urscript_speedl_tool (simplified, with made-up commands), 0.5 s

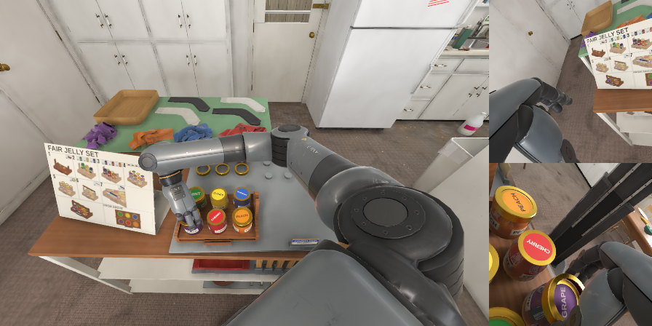R -183 564 305, -9 100 0, 53 5 -85, 63, tips 17 7 123, 27 86 124, 6 86 125, -14 43 56. L -554 248 -20, 0 100 0, 57 0 -82, 96, tips 17 13 122, 29 -106 123, 6 -107 125, -18 -107 121. Base. Head -35 46. Camera 693, 0 72 69, 100 0 0

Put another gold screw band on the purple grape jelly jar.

right: speedl(in_tool([-0.001, 0.001, 0.011, -0.08, 0.15, 0.00]), a=5)
right: rq_move(128)
right: set_thumb([0.000, 0.003, -0.002])
right: set_index([0.000, 0.000, 0.000])
right: set_middle([0.000, 0.000, 0.001])
right: set_ring([0.000, 0.000, 0.000])
left: speedl(in_tool([0.000, 0.000, 0.000, 0.00, 0.00, 0.00]), a=5)
left: rq_move(0)
left: set_thumb([0.000, 0.000, 0.000])
left: set_index([0.000, 0.000, 0.000])
left: set_middle([0.000, 0.000, 0.000])
left: set_ring([0.000, 0.000, 0.000])
set_base([0.000, 0.000, 0.000])
set_head([0.00, 0.00])
